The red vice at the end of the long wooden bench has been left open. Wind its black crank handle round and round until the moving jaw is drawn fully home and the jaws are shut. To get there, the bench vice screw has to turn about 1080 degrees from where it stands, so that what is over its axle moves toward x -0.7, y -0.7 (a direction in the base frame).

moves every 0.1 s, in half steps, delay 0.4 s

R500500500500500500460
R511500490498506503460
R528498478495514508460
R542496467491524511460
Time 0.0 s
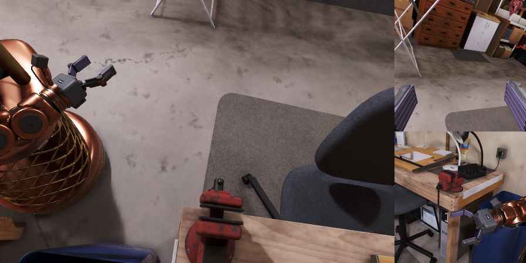C567 R448638350556507583578463450096e367601277

R548496461490530513460
R550496458492534514460
R550496458492536514460
R547498459491538511460
R547498459492538509460
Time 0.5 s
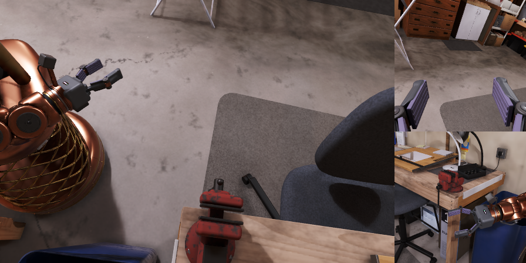C567 R455637345565514575574465442069e366598279

R542498463495536508463
R533500469493532507500
R527504472493528507500e504550486
R531504470494530506500e513534499
R539502463495536504500e524518510
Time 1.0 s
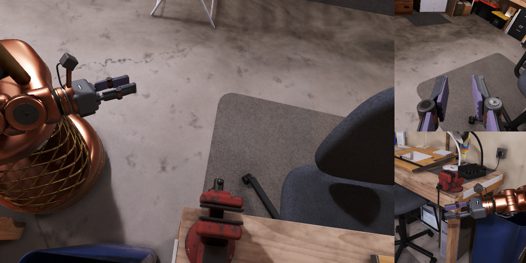C567 R469637333584527547554467423019e364598281

R542500460496540502500e529508518
R542502460496542500500e536504525
R540504459494542499500e541502528
R539504461495542497500e549496535
R538506462495540497500e550490541
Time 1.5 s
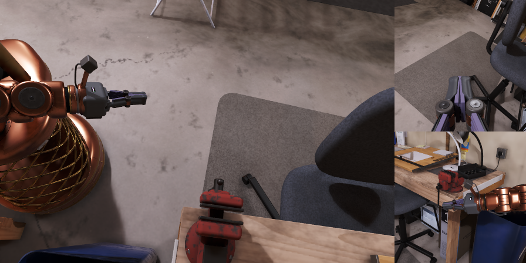C567 R478638324592533521533466412000e369604281

R537508464496540495500e555486548
R535508463495540492500e558482555
R533508466494540491500e560486559
R533508466494540491500e563504554
R532510468495538490500e565520547
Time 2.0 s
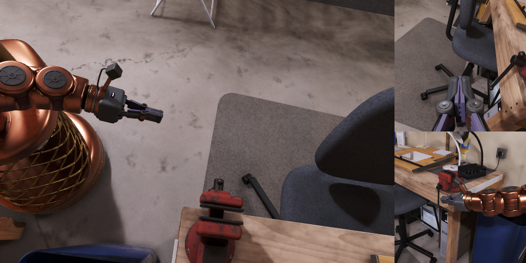C567 R489640313594531487499462407000e381602290

R528512466495538490500e566516553
R528512466495540490500e568510564
R527514468495540490500e570518565
R525512468494538487500e568528561
R524514470493538489500
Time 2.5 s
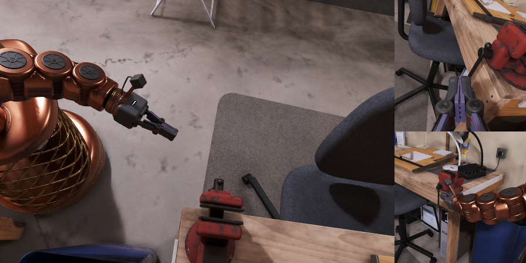C567 R498642303586522454466460415000e397603303

R524514470491538487500
R522514469492536486500
R521514471492536486500
R518514476491532487500
R512512481493526489500
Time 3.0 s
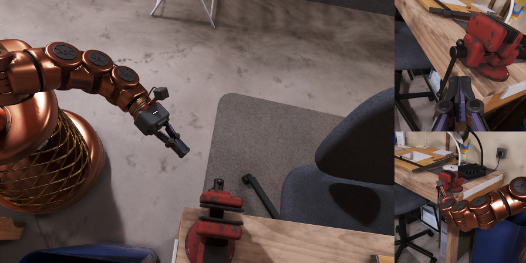C567 R504645295570513430438461432000e412608315

R505508489494518491500
R500502496
hold
hold
R502504497
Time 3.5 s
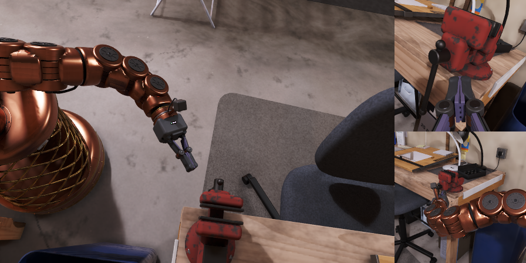C567 R509649287548501412418466455000e428620333

R517528473
R532552449
R543568447e544552501
R546574460e550560515
R552558473
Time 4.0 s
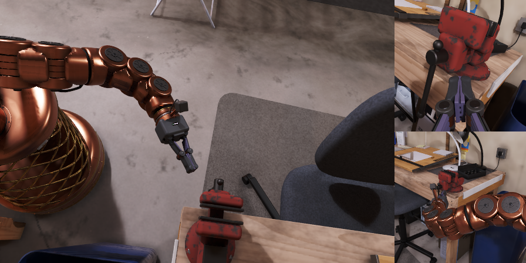C567 R511651285547500412417465456000e430623333

R555530487
R567502495e550538533
R579486495e558526520
R581468494e560522509
R576440496e549510500
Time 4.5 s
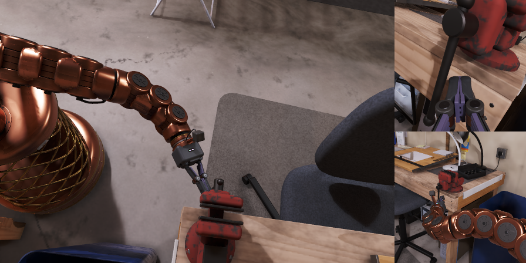C567 R524666275546500411416465457000e443639339

R558410498
R524392499
R492394502
R464414501
R448434503
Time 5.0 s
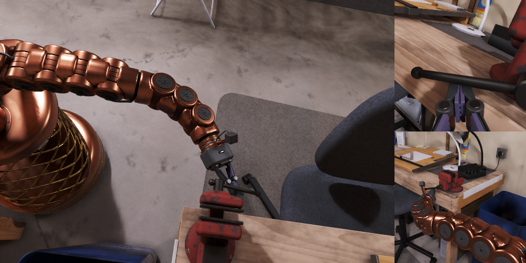C567 R542657273546501411417465457000e455644342

R438454501
R429476500
R427494499
R425510500
R422536501
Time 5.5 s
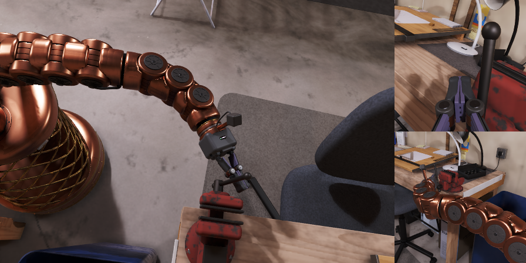C567 R534634274547499412417465456000e446621339

R427564499
R450590497
R480608494
R519610493
R551600494
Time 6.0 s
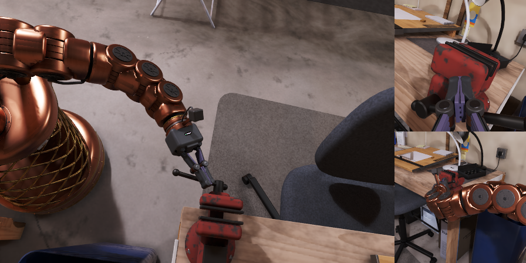C567 R514640276548499413418466455000e432610332

R575568493
R588538491
R589506494e559552523
R585478496e551534513
R578454497500496500500e544520501
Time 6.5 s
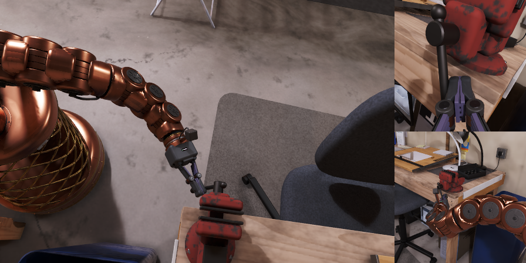C567 R521664273546500411417465457000e444630335

R562424499
R538404500
R503388502
R470396503498496499500
R447422502
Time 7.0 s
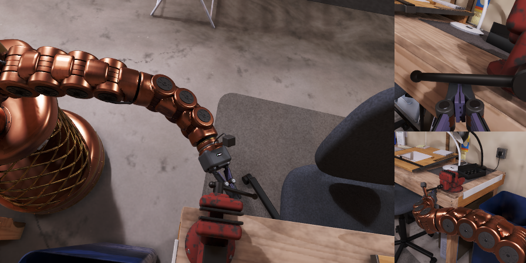C567 R542657271545501411416466457000e457640338

R436448500
R428466498
R418488499
R413510500e438454478
R417542500e449482475
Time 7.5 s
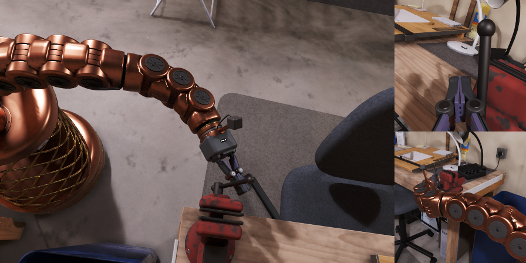C567 R534635273548499412417466455000e447619337

R429578505
R456598499
R489612495
R529610492
R561590493
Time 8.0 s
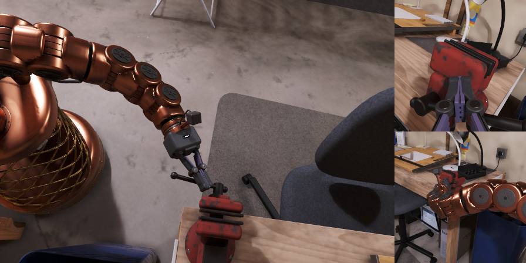C567 R513641274548499413418466455000e432609332

R581558491500502500500
R592526492e564568521
R590498495e555546513
R575476500
R566460501
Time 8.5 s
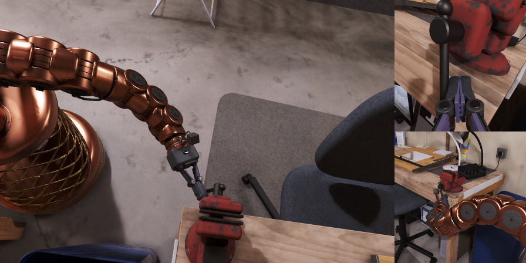C567 R522665272546500411416466457000e445630334

R552434500
R538410500
R509388501
R475390503498496499500
R447406502
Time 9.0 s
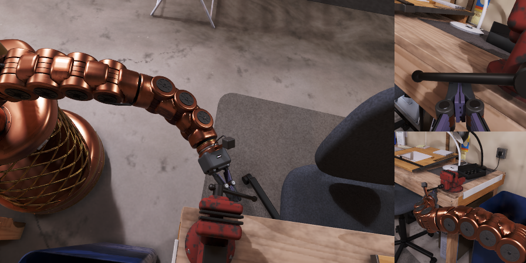C567 R541658270545501411416466457000e457640337

R430440503
R421462502
R413490500
R407518498e431464464
R415552501e443500452
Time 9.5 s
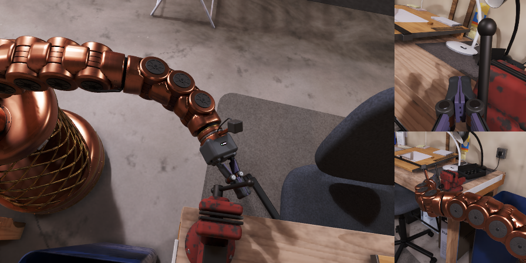C567 R534635271547499412417466456000e447619336

R424596509e459532456
R448624512e486556477
R496624502
R530602493
R547578496
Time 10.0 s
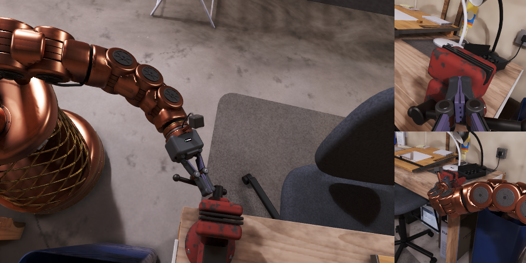C567 R515637271547499412417466456000e434609331

R547550496
R539528498
R523514500
R511506502
hold
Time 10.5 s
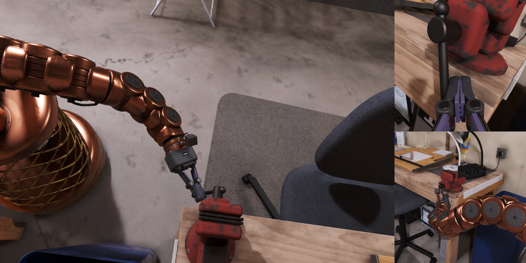C567 R518664271547500412417466456000e440627330

hold
R486498515
R469494530
R467492560
R474498583500502500540
R480502600500502500540
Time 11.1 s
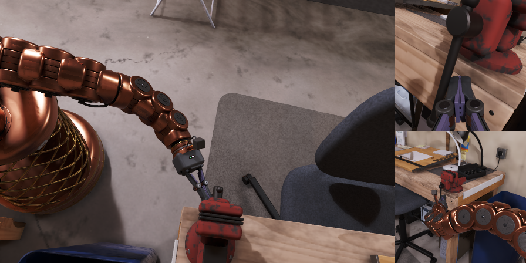C567 R521666271546500411417466457000e443631333

R480502600502502501540
R480500584502502501540
R487500563500502500540
R493502533500502500540
R497500512500500500540
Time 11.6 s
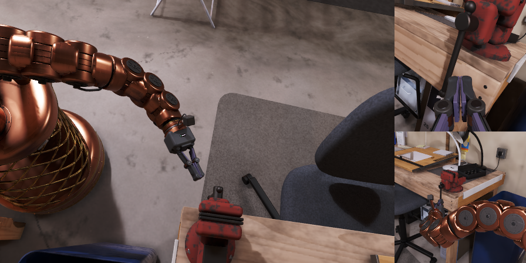C567 R515665288548500412417466455003e439628342

R499500502500500500540
R500500500500500500540
R500500500500500500540
R498500499500500500532
hold
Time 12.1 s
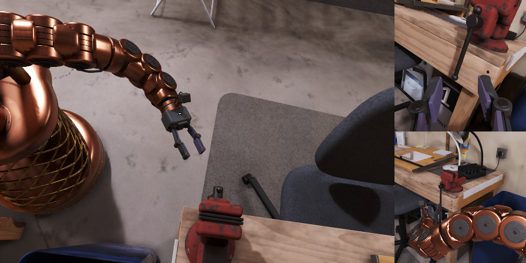C567 R512665302547500412417466456051e437627353

hold
hold
hold
hold
hold
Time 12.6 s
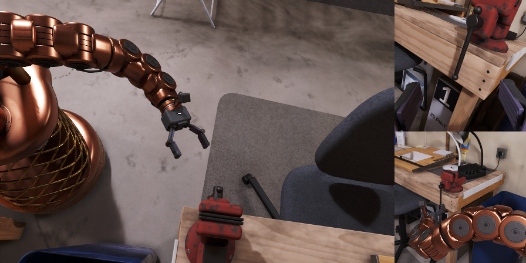C567 R512665302547500412417466456090e437627353

hold
hold
hold
hold
hold
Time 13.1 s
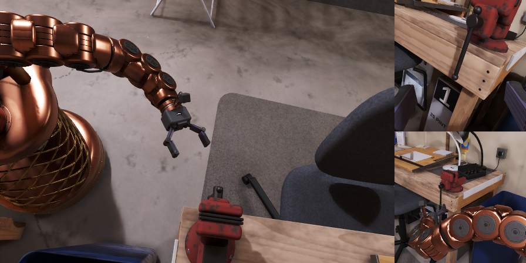C567 R512665302547500412417466456096e437627353

hold
hold
hold
hold
hold
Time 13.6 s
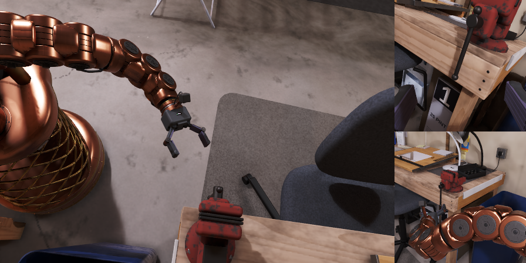C567 R512665302547500412417466456096e437627353

done
